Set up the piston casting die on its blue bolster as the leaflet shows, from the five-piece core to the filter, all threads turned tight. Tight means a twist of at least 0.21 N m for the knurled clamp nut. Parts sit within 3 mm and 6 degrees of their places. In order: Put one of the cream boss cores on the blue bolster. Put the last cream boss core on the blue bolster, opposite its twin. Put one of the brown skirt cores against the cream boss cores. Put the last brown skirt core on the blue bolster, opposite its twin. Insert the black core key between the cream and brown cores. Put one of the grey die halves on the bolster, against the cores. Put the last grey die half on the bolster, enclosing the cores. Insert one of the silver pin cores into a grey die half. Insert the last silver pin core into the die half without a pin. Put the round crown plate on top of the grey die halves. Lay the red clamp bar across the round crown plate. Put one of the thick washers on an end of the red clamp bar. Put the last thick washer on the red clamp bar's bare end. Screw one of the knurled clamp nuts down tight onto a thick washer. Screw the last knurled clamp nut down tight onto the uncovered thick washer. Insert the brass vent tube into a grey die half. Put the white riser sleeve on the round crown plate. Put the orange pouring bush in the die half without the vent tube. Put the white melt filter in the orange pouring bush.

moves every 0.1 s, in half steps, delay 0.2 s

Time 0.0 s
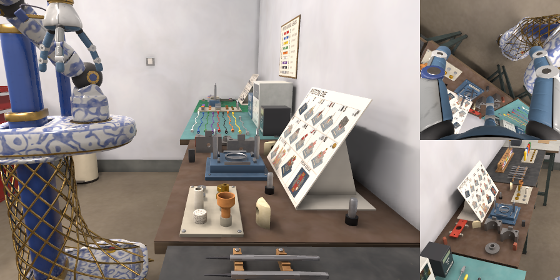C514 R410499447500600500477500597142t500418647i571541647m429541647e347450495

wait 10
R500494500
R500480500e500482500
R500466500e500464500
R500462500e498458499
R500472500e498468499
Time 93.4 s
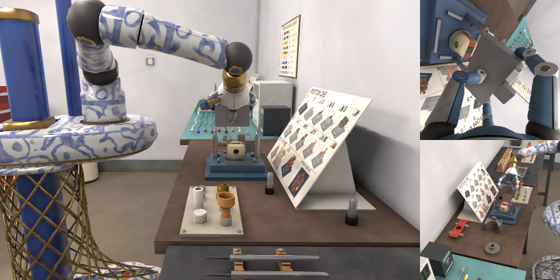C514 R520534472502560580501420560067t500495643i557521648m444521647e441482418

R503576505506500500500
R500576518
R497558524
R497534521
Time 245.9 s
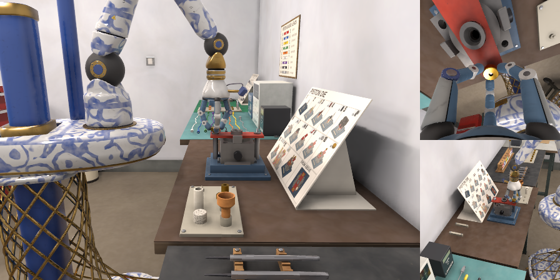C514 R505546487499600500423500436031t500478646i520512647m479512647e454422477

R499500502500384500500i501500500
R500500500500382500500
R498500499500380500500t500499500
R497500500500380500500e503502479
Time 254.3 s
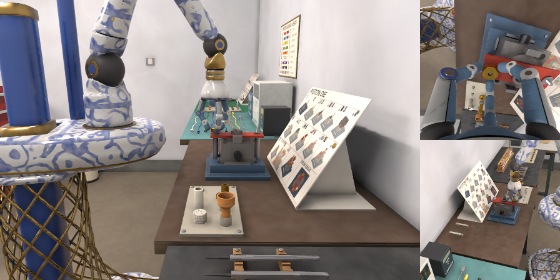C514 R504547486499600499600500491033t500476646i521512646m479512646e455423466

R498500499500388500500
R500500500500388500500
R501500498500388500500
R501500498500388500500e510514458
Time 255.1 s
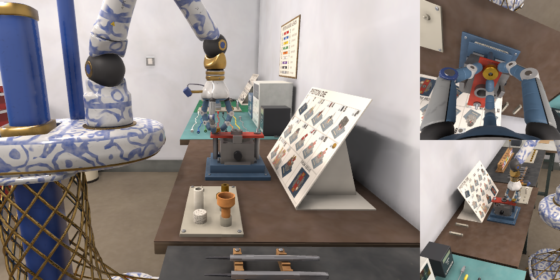C514 R505547486500600498502502600033t500475646i521513646m479512646e458428452

R500500500500388500500e512530447
R503500500500392500500
R503500500500406500500
R500500500500426500500
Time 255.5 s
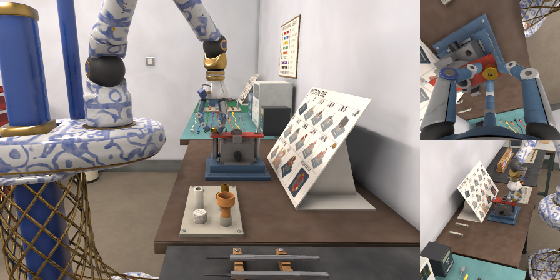C514 R505546485500600499429501570033t500475646i521513646m479512646e460433442

R499500502500458500500
hold
hold
hold
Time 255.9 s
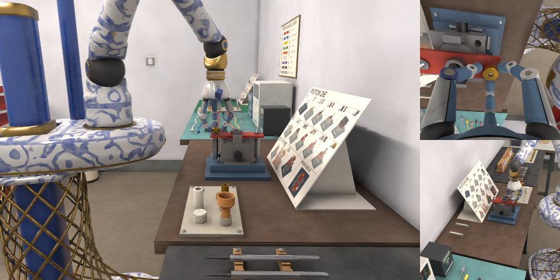C514 R505546485501600499409501541033t500475646i521513646m479512646e461436437

R500500500500502500500t500502500i498499500m502499500
R500502500500506500500t500505500i496497500m504498500
R500502500500510500500m504498500
R500500500500514500500t500505500i496497500m504498500
R501498498500528500500t500505500i500501500m499500500
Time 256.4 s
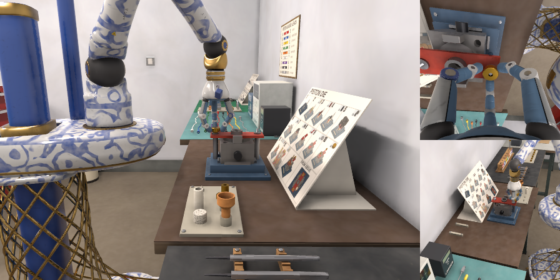C514 R505547486501600499410501544028t500479646i519511647m480511647e461436438

R501500498500544500500t500506497i491495496m509495496
R500500500500570500500t500517491i476487485m524485485
R500498500500594500500t500527483i464480472m535478472e490474539
R500498500498604499500t500529481i462479468m537477469
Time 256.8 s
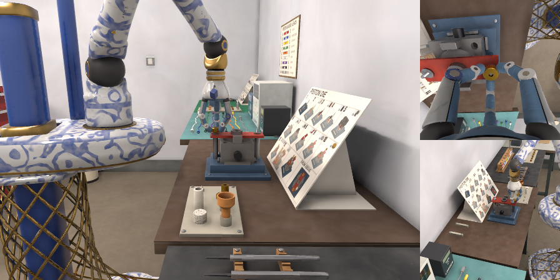C514 R505547485500600499424501565025t500482646i519510647m482512647e460433443

R501496498500606497500i462480469m535478470
R503496500501608498500t500528482
R503496500501608498500
R503496500501606498500i461481469e491486535
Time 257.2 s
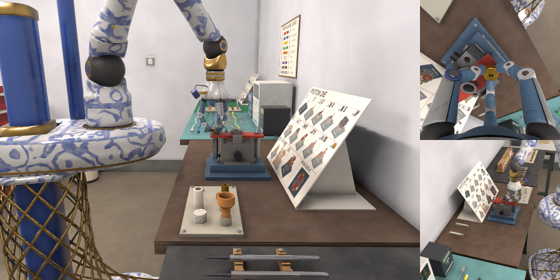C514 R505547485501600498490502599022t500483645i518509646m484511646e458428452

R503496500501606498500
R506496500501608498500
R506496500500608500500
R506494500501608498500
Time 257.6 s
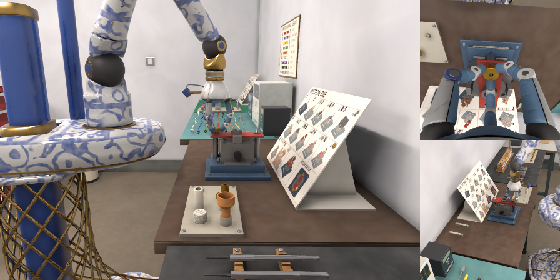C514 R505547485501600499563501578022t500483645i519509646m484511646e457425460

R507494498500606497500i460483469m533478471
R507496498500606497500
R507496498501608498500e496496517
R505494497501608498500
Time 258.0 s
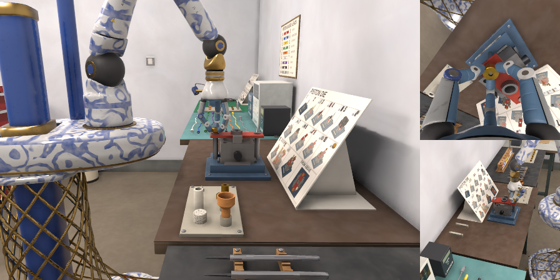C514 R504547486500600498599500511022t500482646i519508646m484510646e456423467

R507494495500604497500
R507494495500590497500t500530481i461484470m534480472
R507494495500572497500
R507494495498554499500
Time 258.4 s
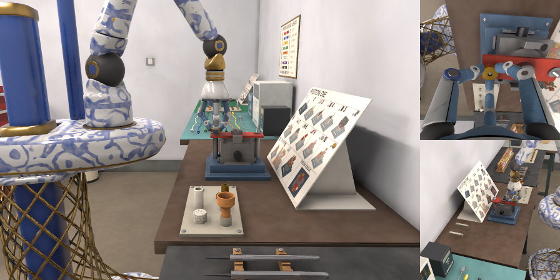C514 R505547486500600499579499439022t500481646i517508646m483508646e455423470

R504494495498540499500i464484471
R505494494501534498500i465483472m537483471
R505494494501532498500
R505494494498532499500
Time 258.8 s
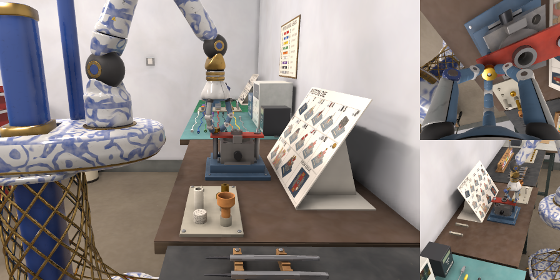C514 R505547486500600499551499414022t500481646i515509646m481507646e455423472

R504494495498532499500
R505494494498532499500
R505494494500532497500
R505494494500534497500
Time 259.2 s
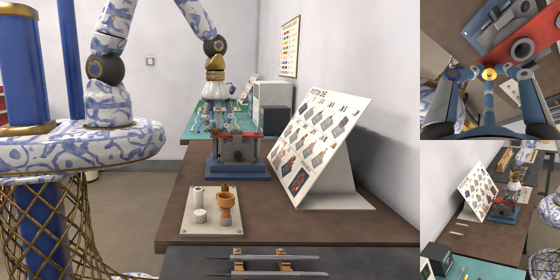C514 R505547486500600499529499404022t500481646i516509646m482507646e455423473

R505494494500534500500
R505494494500532500500e500498497
R505494494498532499500e497498497
R505494494500534497500
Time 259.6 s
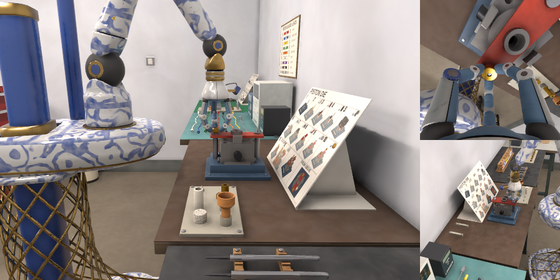C514 R505547486500600499505499400022t500481646i516508646m482507646e455422474

R504494495500534497500
R505494494498534499500
R505494494498532499500
R505494494501534498500
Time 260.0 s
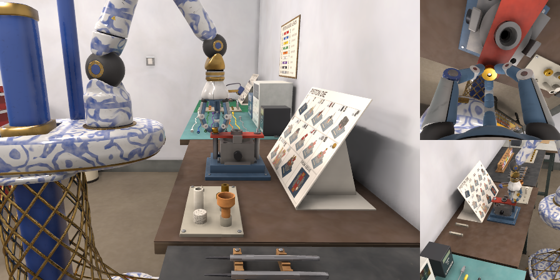C514 R505547486501600499481499402022t500481646i516508646m482508646e455422475

R505494494501532498500
R505494494498524499500
R505494494498516499500
R505494494498512499500
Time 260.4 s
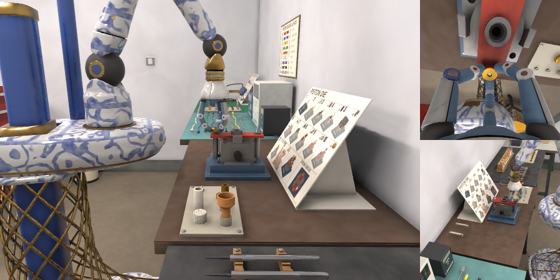C514 R505547486500600499459500409022t500481646i517507646m483510646e455422476

R505494494498512499500
R505494494498512499500
R507494492500512500500
R507494492500512500500
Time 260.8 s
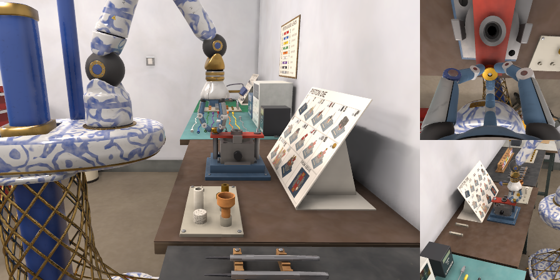C514 R504547486500600499451499413022t500481646i518507646m484511646e454422476

R507494492500512497500t500531480i462486471m534477470
R507494492500512497500
R507494492498512499500
R507494492500512500500
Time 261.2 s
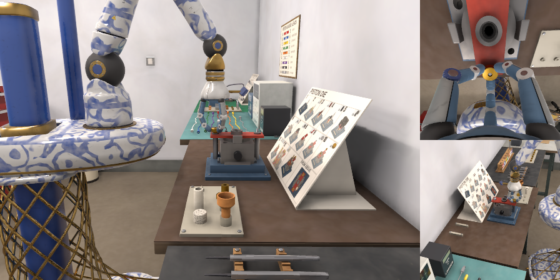C514 R504547486501600499444499417022t500481646i517507646m484511646e454422476

R505494494500512500500
R501500498500496500500t500530481i462487471m534476470
hold
hold
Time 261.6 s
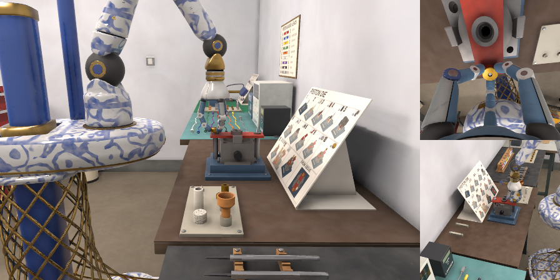C514 R505547486500600499438499421022t500481645i518507646m484511646e455422477

hold
hold
Rt500498498i492499495m506495495
Rt500484499i508505498m492505498
Rt500486498i508505498
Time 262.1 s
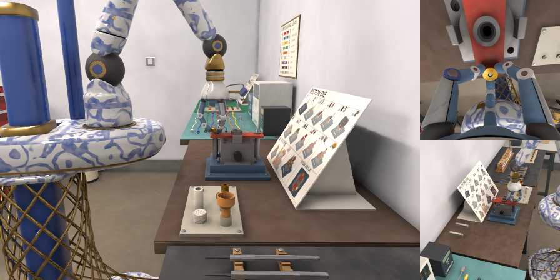C514 R504547486500600499442499419023t500481645i518508646m483511646e455422477

Rt500485500i509505499m492506498
Rt500500501i507504501m493504500
Rt500505502i501502502m498501502
Rt500506502m501498503
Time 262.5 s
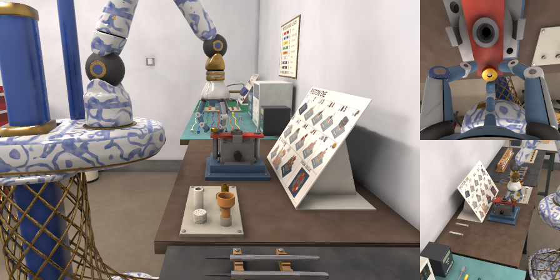C514 R505547486500600499441499419047t500465644i526513644m474516644e455422477

hold
Rt500501501i498500501
hold
hold
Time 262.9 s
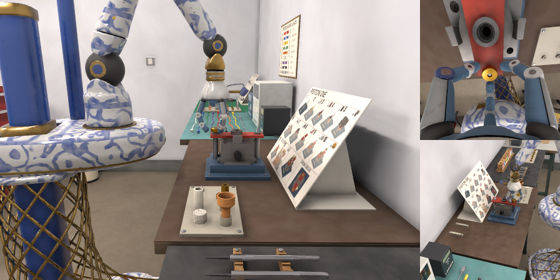C514 R505547486500600499442499419041t500472647i525514646m475514647e455422477

hold
R498480499t500501500i499499500m501499500
R500458497t500504499i496498499m504497499
R499448486500492500500t500501500i499500500m501499500
R501452472500482500500
R504478453500466500500
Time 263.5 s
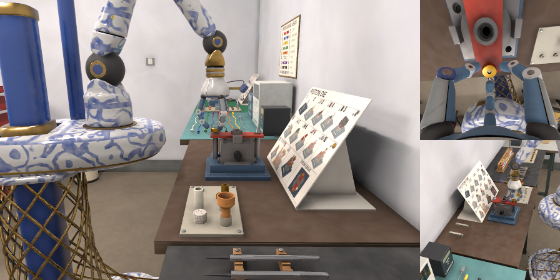C514 R505542486500600499442499419037t500474646i523513646m477513646e449420477

R503504442499452502500
R503522439499440502500
R503528439500432500500
R504530440500430500500
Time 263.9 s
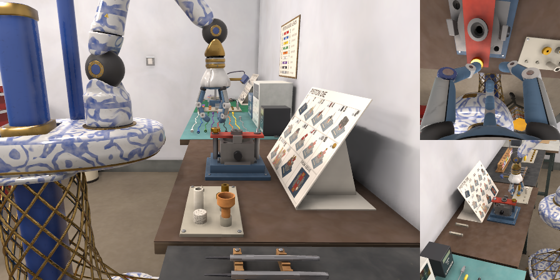C514 R505539476500600499467499406038t500473647i523514646m477513646e448420473

R503530442499428502500
R503530442499428502500
R502530440500430500500
R502530440500430500500
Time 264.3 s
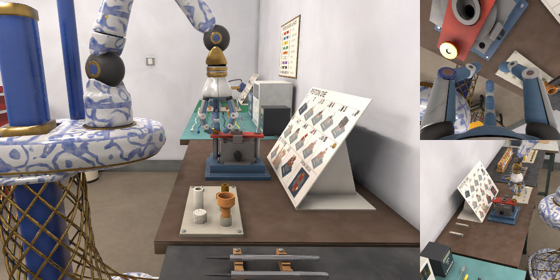C514 R506545463500600500518500402038t500473647i523514646m477513646e453422467

R502530440500428500500
R503528442498428499500
R502528440498430499500e513520445
R502528440499430502500e510524443
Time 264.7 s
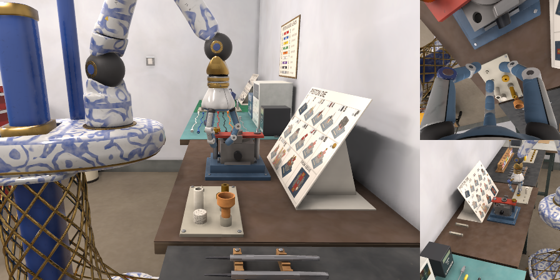C514 R507552451500600501564501423038t500473647i523514646m477513646e458426457

R504530440499428502500
R504530440500430500500
R503532439498432499500
R501534435498442499500
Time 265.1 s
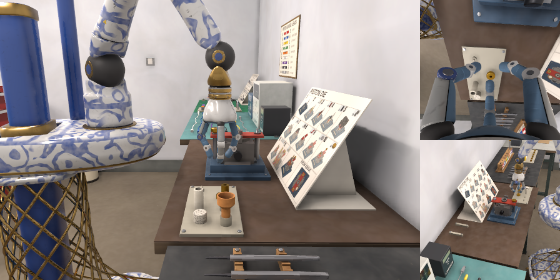C514 R507558439499600501594501466038t500473647i523514646m477513646e460432445

R503538439498456499500
R503542457498474499500
R501542477
R501526493
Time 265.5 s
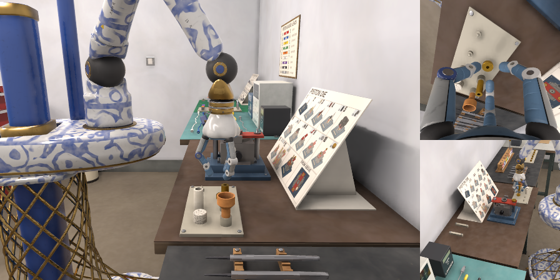C514 R508565426500600501600500503038t500473647i523514646m477513646e462439434

hold
R499500502500500500500
hold
hold
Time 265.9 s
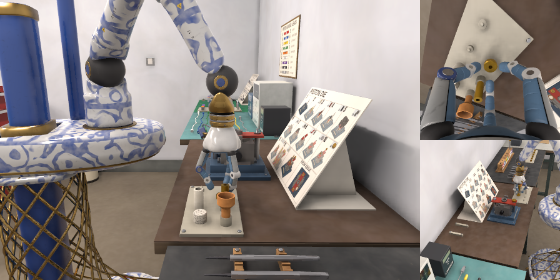C514 R508570424500600501600500505038t500473647i523514646m477513646e464441433

R500512500499500502500
R500524500
R500530500
R500526500
R500516500
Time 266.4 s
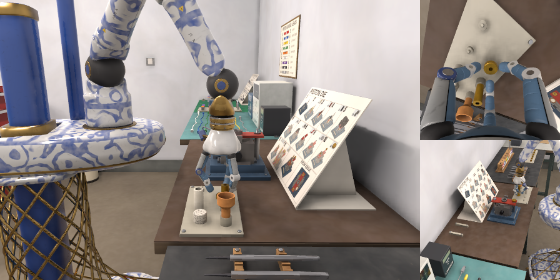C514 R508573424499600500600501505038t500473647i523514646m477513646e466444432

R500506500
hold
hold
Rt500505500i496497500m504498500
